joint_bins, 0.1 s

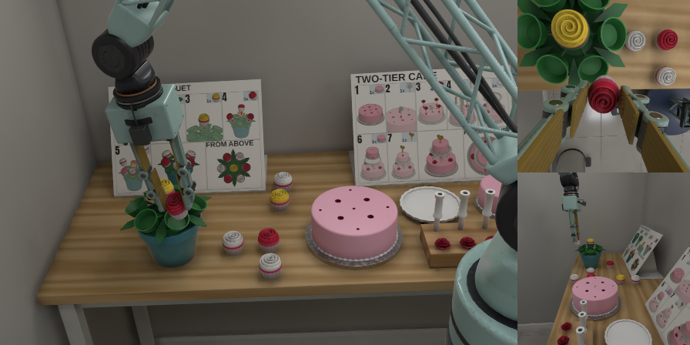R joints 24 34 109 -8 42 80, 650 -305 224, -12 -5 -99, -99 12 11, 45. Torso joints 228. Base. Camera 404 745 930, 5 -85 -53, -100 -2 -7

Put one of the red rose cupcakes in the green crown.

124 134 117 121 135 143 63 128 128 128 128
